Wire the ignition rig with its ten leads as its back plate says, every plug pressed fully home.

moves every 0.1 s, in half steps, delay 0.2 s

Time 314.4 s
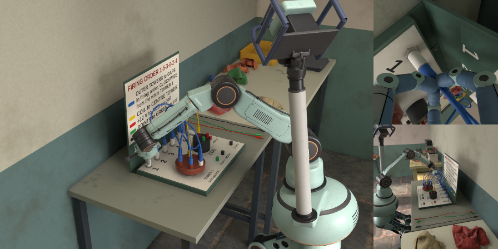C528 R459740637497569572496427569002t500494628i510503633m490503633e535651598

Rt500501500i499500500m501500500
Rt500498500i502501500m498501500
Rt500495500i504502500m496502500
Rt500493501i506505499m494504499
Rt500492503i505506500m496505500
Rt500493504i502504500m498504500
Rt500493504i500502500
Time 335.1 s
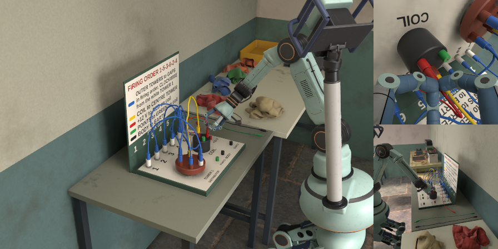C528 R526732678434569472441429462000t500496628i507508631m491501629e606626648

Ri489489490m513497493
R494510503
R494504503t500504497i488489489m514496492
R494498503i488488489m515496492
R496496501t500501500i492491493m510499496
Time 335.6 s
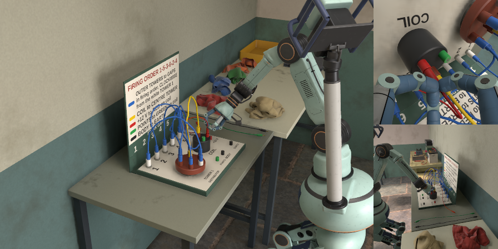C528 R526732678434569472441429462000t500496628i506508631m491501629e606626648

R497498503t500497502i497495497m505503500
Rt500495502i500497499m501506501
Rt500495502m501506501
Rm500504501
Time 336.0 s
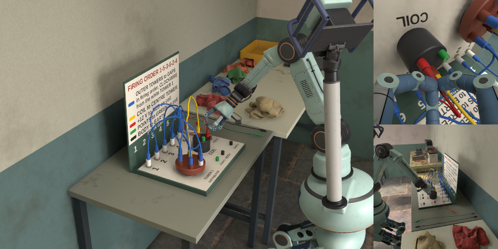C528 R526731678434570472441429462000t500494629i506506632m491500630e606626648

Rt500497502i501499499m499505502
Rt500495502i503501500m496506503
Rt500494501i506502500m494507503
Rt500495501m494507503
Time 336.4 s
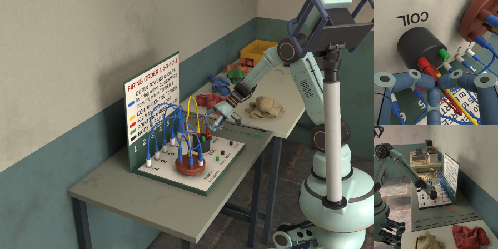C528 R526731678434570472441429462005t500489631i508506633m491502630e606626648

Rm496503501
Rm499501500
Rt500501500m500499500
Rt500501500
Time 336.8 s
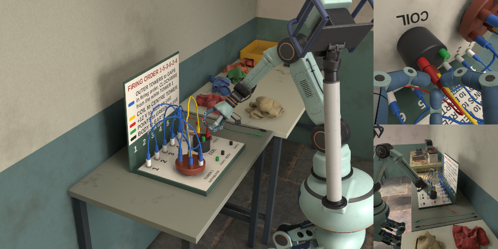C528 R526731678434570472441429462017t500483632i513508633m486509633e606626648

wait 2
R511486505t500498500i502501500m499501500
R524472512
R536456526501498499500
R536448543506496494500
R522450563518484487500
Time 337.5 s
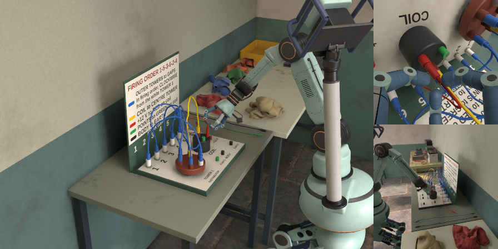C528 R528728679434570472441429462019t500482633i515509633m485509633e608625647

R504460579531472480500
R491476589539466477500
R484490588542466477500
R480502584542464477500
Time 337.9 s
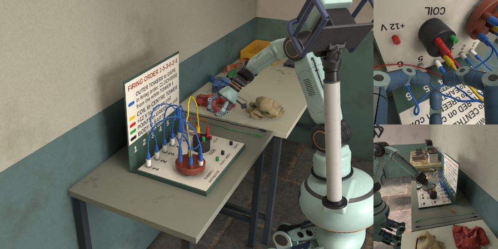C528 R534718692444579475440440447021t500482633i516509633m484509633e611623647

R476508580544464478500
R473516577542464480500
R470524574544464481500
R469532570546464481500
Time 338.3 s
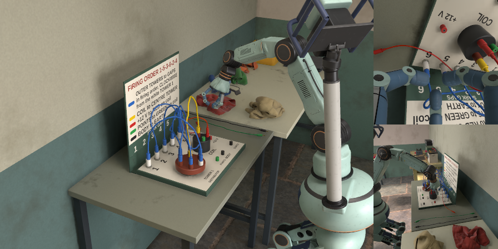C528 R531718711464593489451471418021t500482633i516509633m484509633e604630654

R467540563546464481500
R470548557546464481500
R472554551546466481500
R474558544548466482500
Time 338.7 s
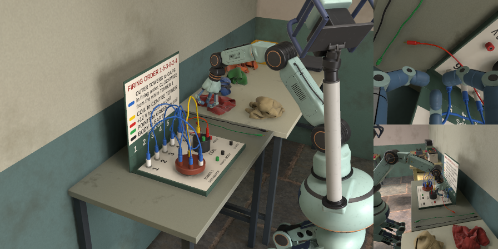C528 R525724727478597512473506404021t500482633i516509633m484509633e595638659

R475564540548468482500
R479564533548470482500
R482564527544474484500
R483570520531480488500
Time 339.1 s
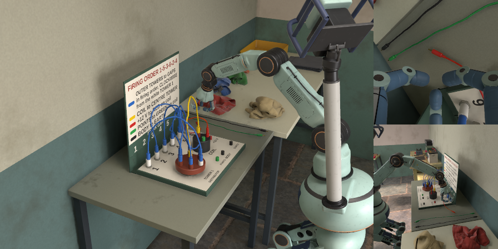C528 R521734738484592536497536407021t500482633i516509633m484509633e588645660

R485574516521486493500
R493562507
R499548501504498499500
R501524499
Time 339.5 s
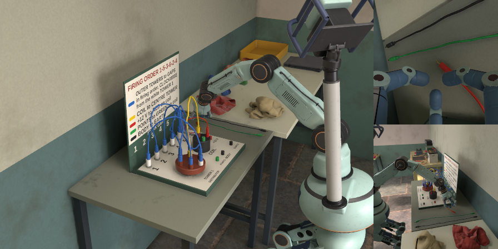C528 R517750745486580558517560422021t500482633i516509633m484509633e582653661

hold
R500500500
hold
R500502500
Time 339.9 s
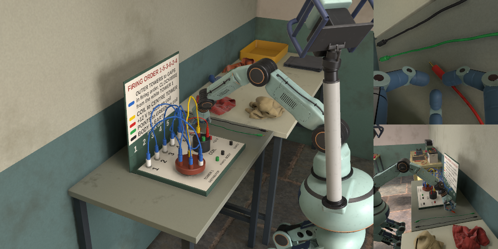C528 R516756745486579560519561423021t500482633i516509633m484509633e580657662

R503514500
R503526500
R501530501
R501528501
R500516500
